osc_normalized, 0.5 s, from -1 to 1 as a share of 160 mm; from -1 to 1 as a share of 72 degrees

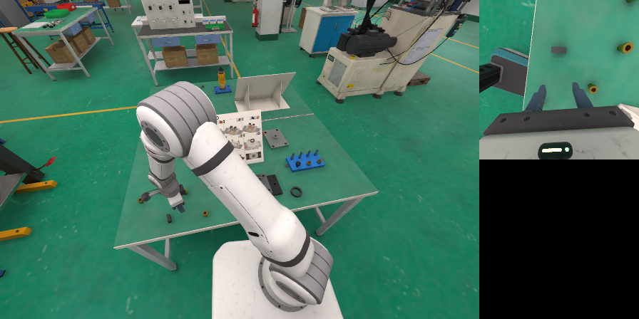R 364 379 891, 1 0 -100, 89 46 1, 52. Base. Camera 1 144 1601, 64 -5 -76, -8 -100 0

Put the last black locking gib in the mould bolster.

[-0.136, 0.328, -0.259, -0.004, 0.002, -0.088, 0.05, 0.000, 0.000, 0.000]
